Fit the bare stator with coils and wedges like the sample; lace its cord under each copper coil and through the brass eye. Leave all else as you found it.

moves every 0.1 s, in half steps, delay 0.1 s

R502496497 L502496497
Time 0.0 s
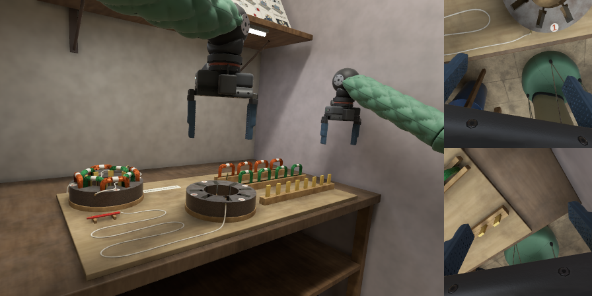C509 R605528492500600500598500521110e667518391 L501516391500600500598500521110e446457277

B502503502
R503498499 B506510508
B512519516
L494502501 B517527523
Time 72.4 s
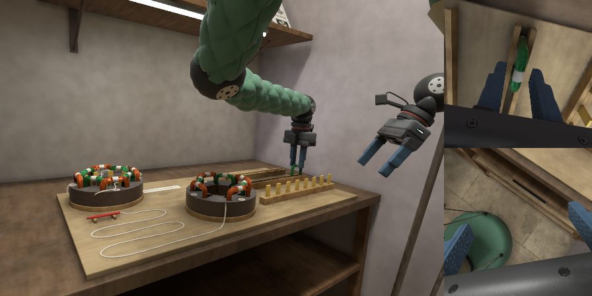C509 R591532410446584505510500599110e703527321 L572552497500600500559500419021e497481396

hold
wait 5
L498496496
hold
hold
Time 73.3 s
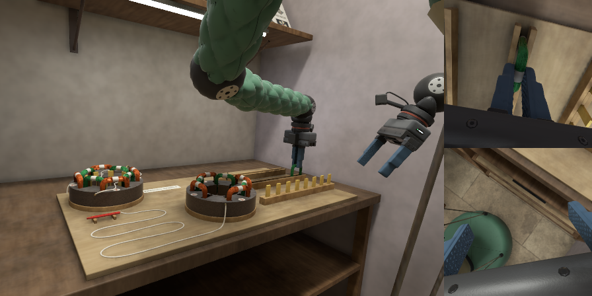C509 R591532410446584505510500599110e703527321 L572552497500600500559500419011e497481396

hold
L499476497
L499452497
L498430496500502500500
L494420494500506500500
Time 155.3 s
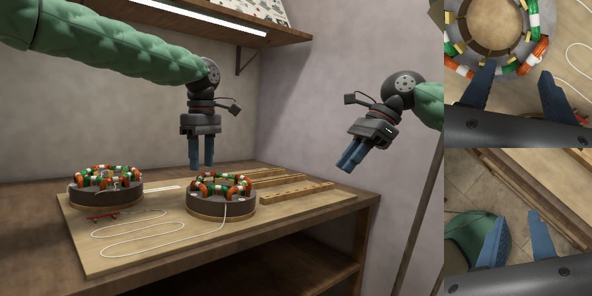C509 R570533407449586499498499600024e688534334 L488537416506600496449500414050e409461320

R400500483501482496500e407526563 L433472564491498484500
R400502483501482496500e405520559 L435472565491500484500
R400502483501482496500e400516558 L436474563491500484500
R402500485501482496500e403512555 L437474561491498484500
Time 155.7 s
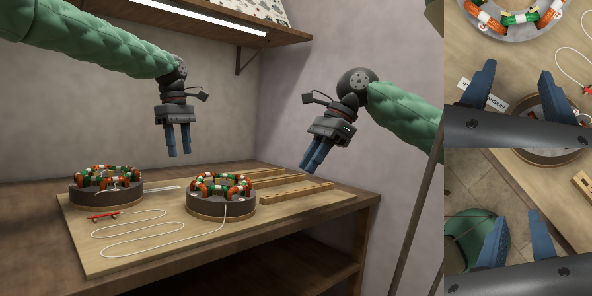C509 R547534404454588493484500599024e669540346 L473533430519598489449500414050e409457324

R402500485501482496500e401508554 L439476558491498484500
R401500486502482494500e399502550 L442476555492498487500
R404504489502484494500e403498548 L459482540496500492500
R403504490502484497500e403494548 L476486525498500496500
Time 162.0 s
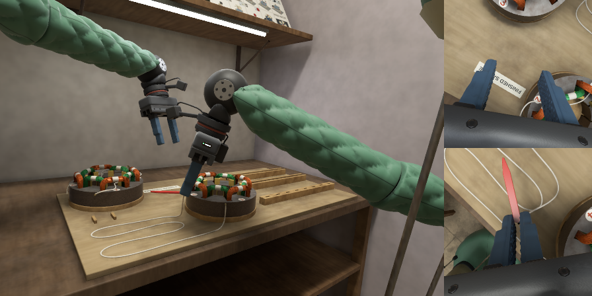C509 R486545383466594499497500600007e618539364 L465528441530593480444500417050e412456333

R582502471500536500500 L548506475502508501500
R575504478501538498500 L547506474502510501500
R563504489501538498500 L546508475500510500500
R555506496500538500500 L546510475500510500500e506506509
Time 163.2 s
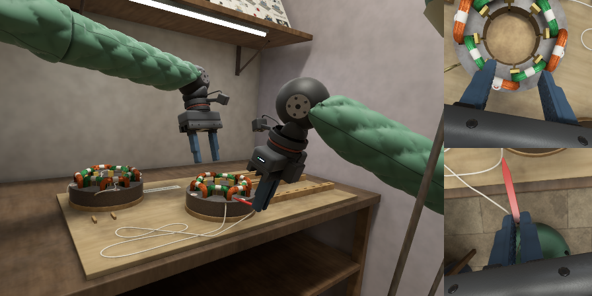C509 R522549380477594525574500568007e644543325 L494537425523594475425500434050e415463334

R525504524500516500500 L541512479500512500500
R517504528500508500500 L534510482499510502500
R512504522500504500500 L522504486499506502500
R508502513 L514502490500504500500
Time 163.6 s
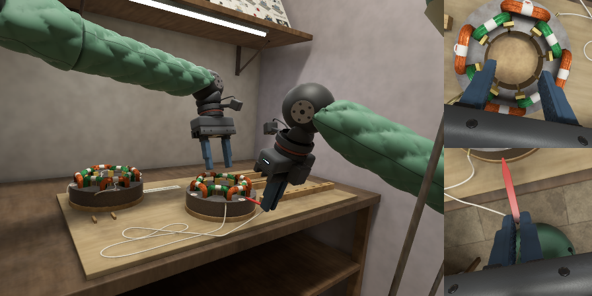C509 R527551386480594527581500559007e646542322 L502539421521594472420500440050e417466336

R504498505 L509498494
hold
hold
R503498499
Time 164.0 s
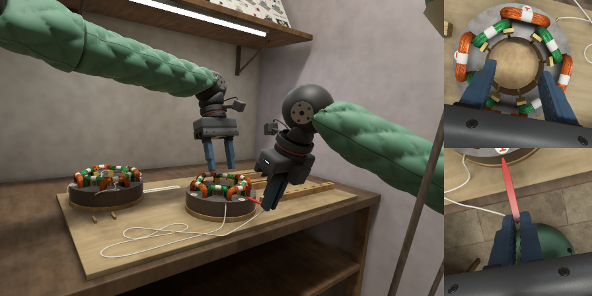C509 R527551387480594527581500559007e646543322 L503540420520594472419500441050e418466336

hold
L503498499
hold
R503500499
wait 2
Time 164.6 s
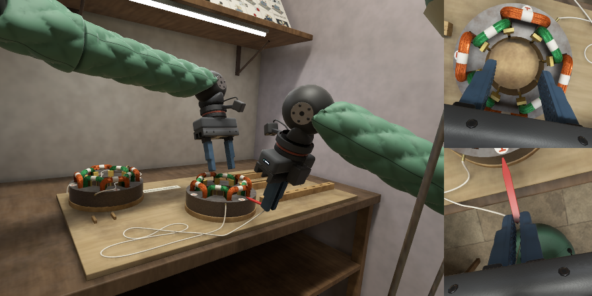C509 R527551387480594527581500559007e646543322 L503540420520594472419500441050e418466336

hold
R501498503 L504498498500500500470
R497498508 L505500496
R490496515 L506504494
R484496523 L508508491
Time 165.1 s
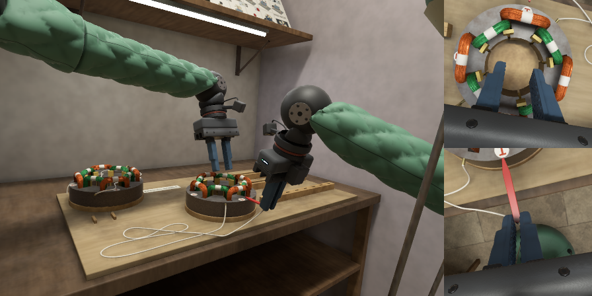C509 R526551388480594527581500559007e646543323 L503540419521594472419500441020e418466336

R480498530 L511512488
R477498530 L511514488
R476496532 L511516488
R478496533 L511516488
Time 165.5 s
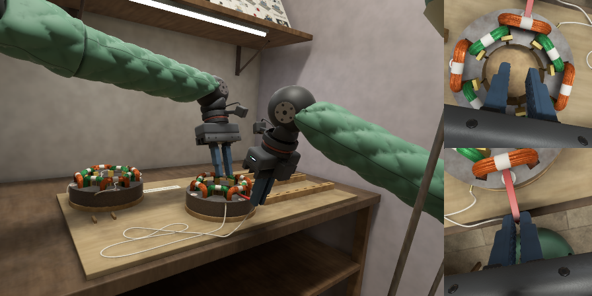C509 R521551395480594527581500559007e640543327 L505544417521594472419500441020e418468335

R480498533 L509512490
R481498528 L508510491
R488496518 L506506494
R495496511 L505504496
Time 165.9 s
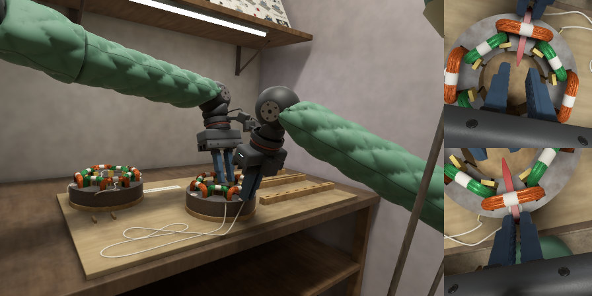C509 R516551402480594527581500559007e634543332 L506547415521594472419500441020e419470334

R499498504
R502498501
hold
hold
L507504493
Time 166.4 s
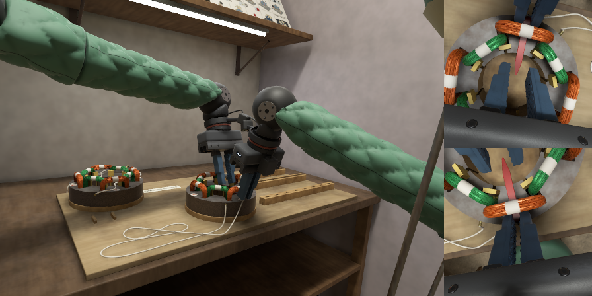C509 R516551403480594527581500559007e632543334 L506547415521594472419500441020e419470334

L513510487e502502501
L512514489
L506514494
L505512496
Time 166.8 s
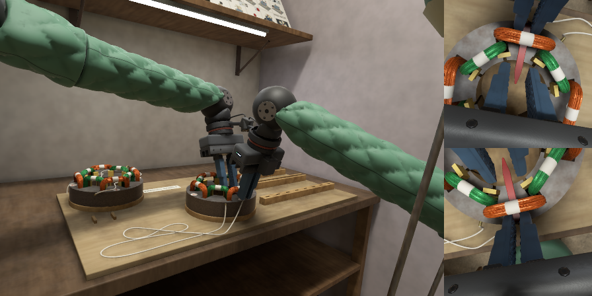C509 R516551403480594527581500559007e632543334 L508550413521594472419500441020e419471334

hold
L503498499
L501498498502500501480
hold
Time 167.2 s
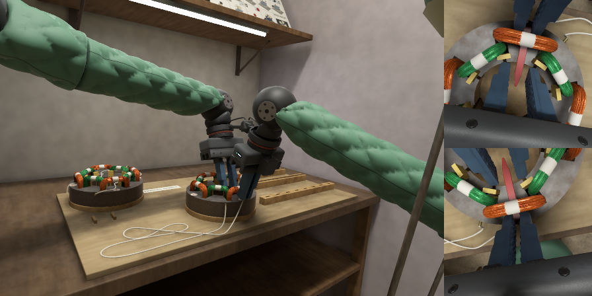C509 R516551403480594527581500559007e632543334 L508552413521594472419500441020e420471333

hold
L503496499
hold
hold
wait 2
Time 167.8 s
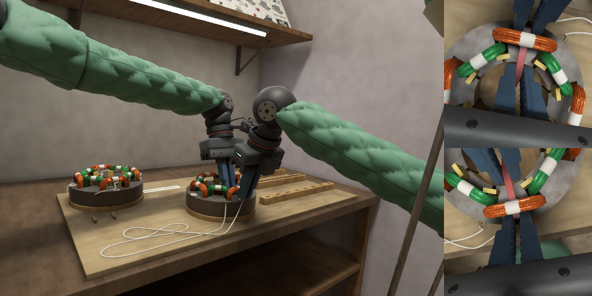C509 R516551403480594527581500559007e632543334 L508552413520594473419500441007e419471333

R501498498500500500513
hold
hold
R503496499
R504494498 L501498503
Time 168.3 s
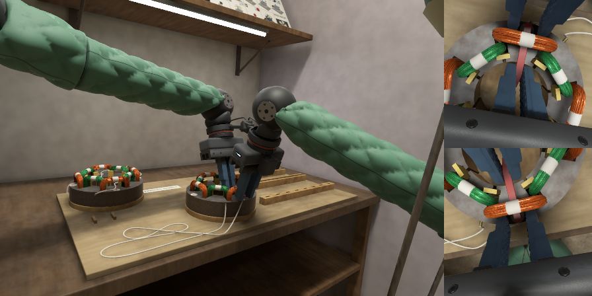C509 R516551403480594527581500559020e632543334 L508552413520594473419500441007e419471333

R506492494 L497498508
R510488492500498500500 L489496517
R513484492500496500500 L481496528
R516482494502490501500 L478496533502498501500
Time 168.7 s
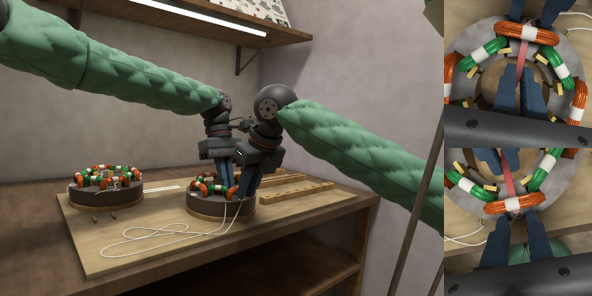C509 R516550402480594527581500559020e633543333 L507552415520594473419500441007e420471334

R519484501502484501500 L479496532502492501500
R522488507500478500500 L483496522502482501500
R522492515500472500500 L489496509502472501500
R520494516500470500500 L494498501502468501500
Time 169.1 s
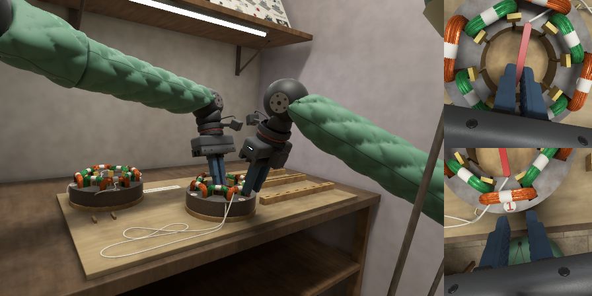C509 R520547402477594525573500568020e638543337 L501551422522594475424500435007e420471335

R521496519500470500500 L497498498500464500500
R519496518500470500500 L498498496500462500500
R519496518500470500500 L499496494500462500500
R520496521500470500500 L501496496500462500500
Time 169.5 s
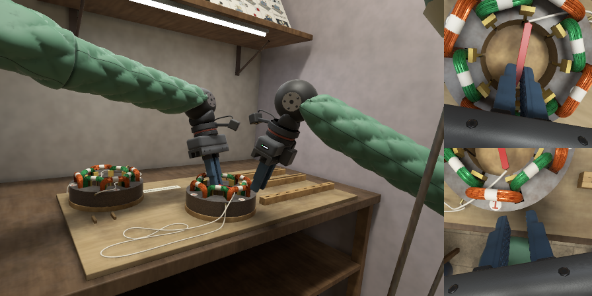C509 R524547406472594520556499583020e646543347 L500551422527594482443500418007e418472329

R517496521499470502500 L499498494500462500500e493502478
R513496523499468502500 L501498496500462500500
R509498526500468500500 L502496494500464500500
R508498524500470500500 L502498494500464500500
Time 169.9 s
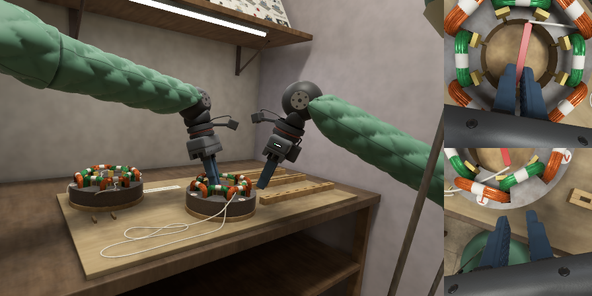C509 R527546411468594512535500594020e653541358 L500551421532594490470500405007e416472323

R508498524500470500500 L501498496502462501500
R507496526500470500500 L503498495502462501500
R508496527500470500500 L502496494500462500500
R507498526500470500500 L503496495500462500500
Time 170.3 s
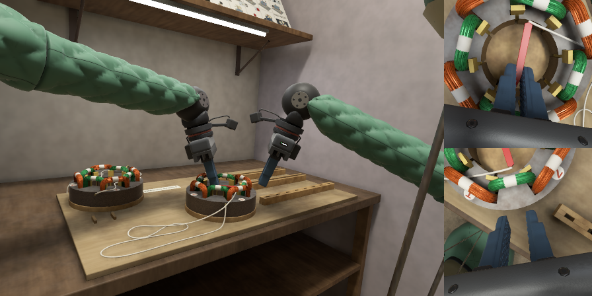C509 R528546417466594505512499599020e656539369 L499551420533595500498501400007e415474316

R505498525500470500500 L504498493500464500500
R502496526500470500500 L506498494500464500500
R499498526500470500500 L503498495500462500500
R496498524500470500500 L503498495500462500500
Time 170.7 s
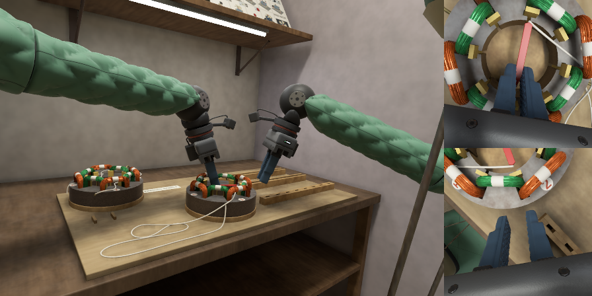C509 R529546423466594497489499599020e659535381 L500551419532594509526500403007e415476311

R493498522500470500500 L506496494500464500500
R492496523499470502500 L509496497500468500500
R493496524499470502500 L515498503502474501500
R492496523500470500500 L522498510502482501500
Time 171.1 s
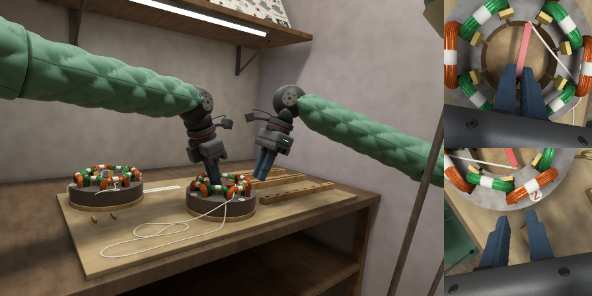C509 R527546428468594489466500594020e658531391 L500551418528594517551500414007e415478306

R491498520500470500500 L529496517500490500500e514512529
R490500518500474500500 L530496520
R491500513500480500500 L532498521
R492502504500488500500 L526498515
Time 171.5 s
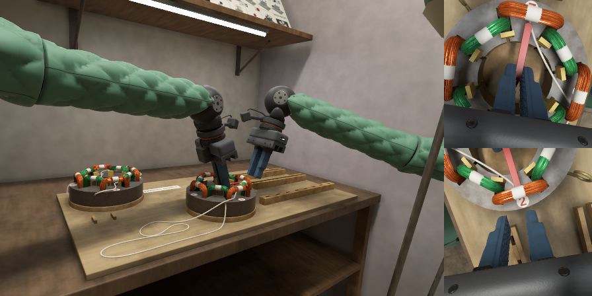C509 R524546433471594482446500584020e655526401 L506551422527594520559500419007e418481310

R493500500500492500500 L522496510
R497500498 L512496503
R499498497
L503498499
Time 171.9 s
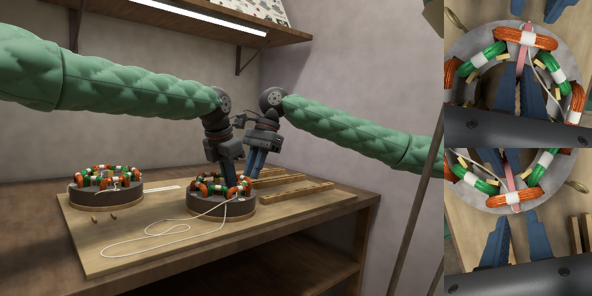C509 R522547434473594480441500581020e653525403 L510551425527594520559500419007e420483314

hold
hold
hold
R496502495
R490508491
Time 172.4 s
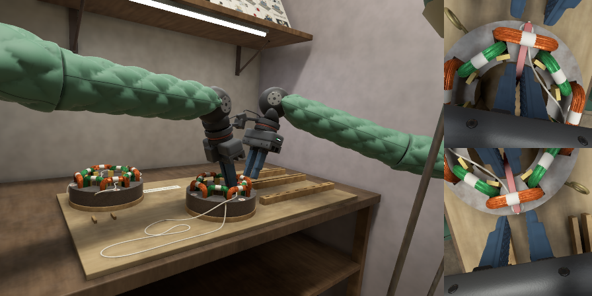C509 R522547434473594480441500581020e653526403 L510551425527594520559500419007e420483314

R491512492
R497514493
R501510496
hold
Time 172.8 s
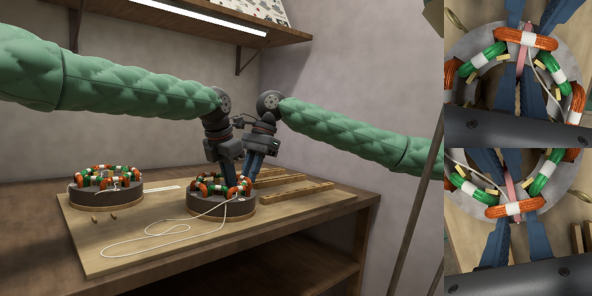C509 R520550433473594480441500581020e651526402 L510551425527594520559500419007e420483314

R503500499
R503498499499500502480
R503498499
hold
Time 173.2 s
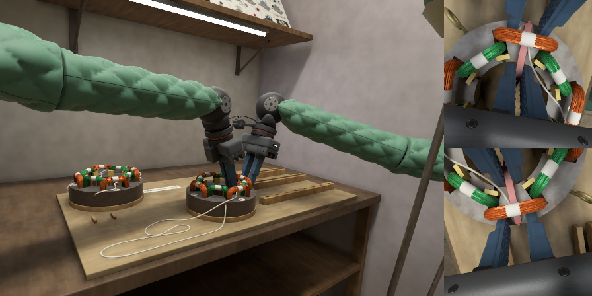C509 R520551432473594480441500581020e651526402 L510551425527594520559500419007e420483314

hold
hold
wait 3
L503496499500500500513
hold
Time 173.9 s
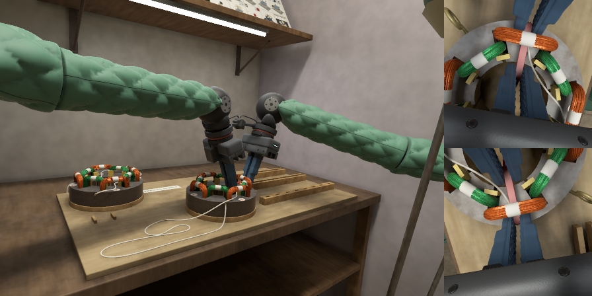C509 R520551432472594479441500581007e651526402 L510551425527594520559500419007e420483314

hold
hold
R506498502e493502500 L502496497
R513498506e497500501 L502492497
R523496513e508496506 L499484497
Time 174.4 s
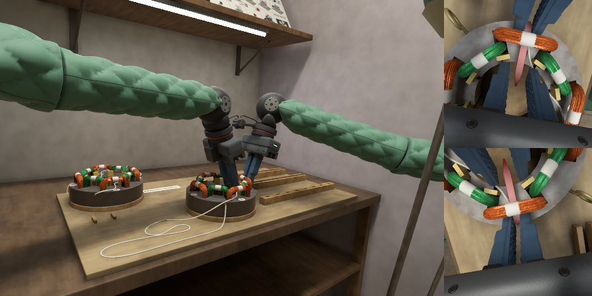C509 R520551433472594479441500581007e651527401 L510551425527594520559500419020e420483314

R535496523e519492511 L496474495
R543498529e525492510 L493468496
R546498531500502500500 L491464499501504498500
R540498527500508500500 L489468505501508498500
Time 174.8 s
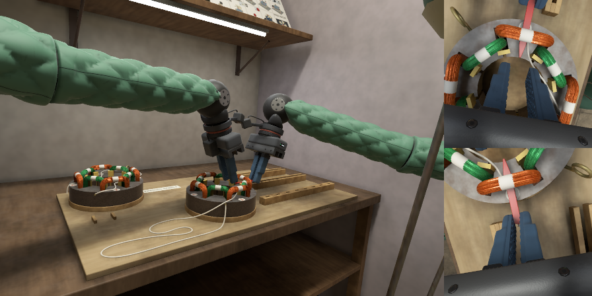C509 R525551436472594480441500581007e657526402 L509548424527594520559500419020e419481313

R525498520500516500500 L488476511500514500500
R514500512500524500500 L485484519500518500500
R503498507500532500500 L483490525500522500500
R493498503500536500500 L484492528500526500500
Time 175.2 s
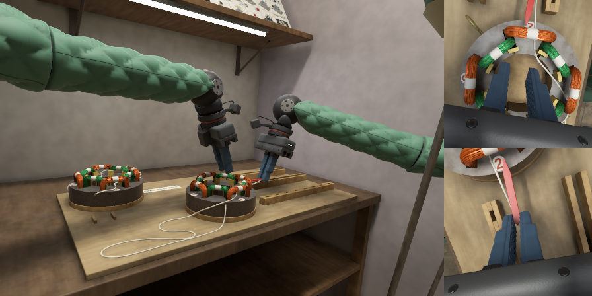C509 R532551442470594483451500587007e662526400 L505542427529594517550500414020e417477315

R490498501500538500500 L483494529500526500500
R490498501502538501500 L483494529500526500500
R491498499502538501500 L487496527500528500500
R491498499500538500500e470520465 L489498527502528501500
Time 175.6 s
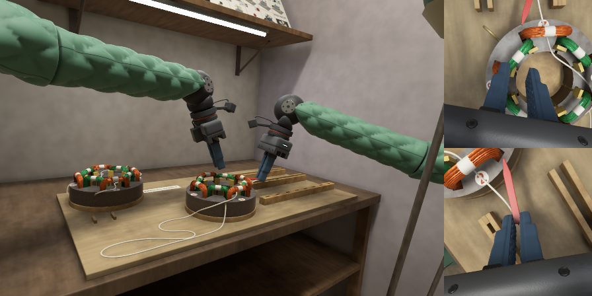C509 R530551443466594492477500597007e659529394 L501541433533594511532500405020e417475321

R488496499500538500500 L494498527502526501500
R487498501501534498500 L496500524500526500500
R483500500500530500500 L498500525500526500500
R479498503500522500500 L498502525500526500500
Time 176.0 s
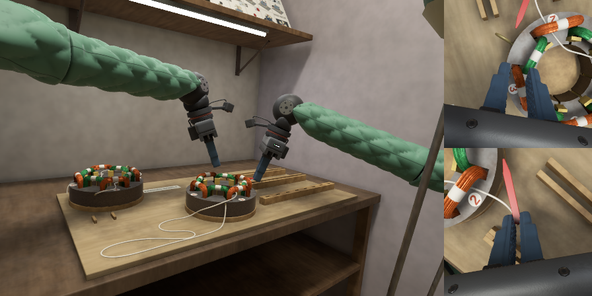C509 R527551443466594501505500600007e654533386 L498541439534594504512500401020e418473327

R474498502502512501500 L500502524499526502500
R471498504 L500504522501522503500
R469496503 L504508519502520501500
R471494504500500500500 L503514514500514500500
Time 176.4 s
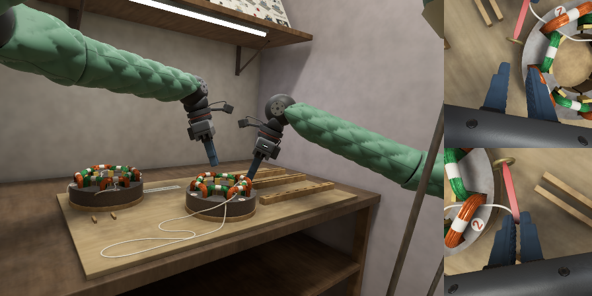C509 R521552444466594505516500599007e648535384 L498542445534594498493500400020e421473335

R472498503 L503516509500510500500
R477498502 L504516505
R484496502 L504512501
R493496500 L503506499
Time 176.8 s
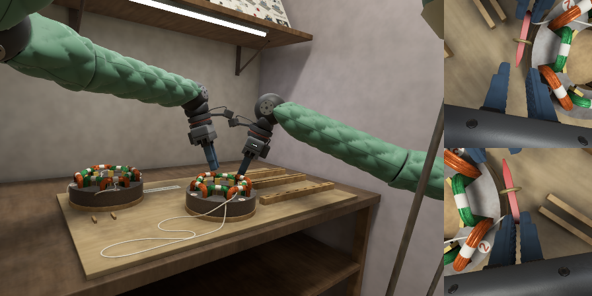C509 R515552445466594505516500599007e642534386 L498546447534594495485500401020e423474338

R500496500
hold
hold
L503498499
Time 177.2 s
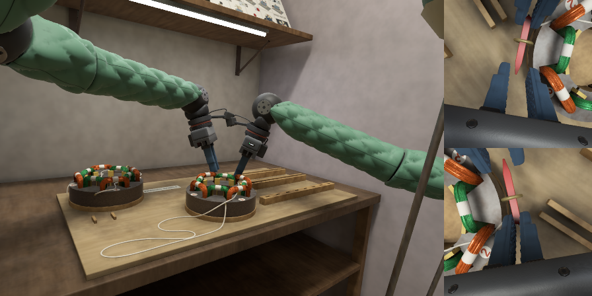C509 R513552445466594505516500599007e641534387 L498547447534594495485500401020e424475338

L508502498e505498513
L514506497e509502516
L516510498
L513514499
